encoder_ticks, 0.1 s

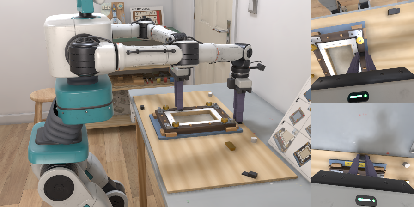R joints 87 -2 -102 31 -81 82 -141, 616 -63 806, 0 0 -100, -11 -99 0, 21. L joints 87 24 -91 104 -94 89 -103, 411 53 838, 0 -1 -100, 5 100 -1, 21. Torso joints 297. Base. Camera 18 -1316 1350, 20 92 -33, 98 -22 -3
3042,2021,893,2402,1122,2983,447,21,3032,2316,1018,3230,983,3056,881,21,297,0,0,2048

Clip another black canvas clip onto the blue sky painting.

3040,2014,894,2385,1123,2985,438,0,3018,2314,1007,3223,969,3043,877,0,296,0,0,2048
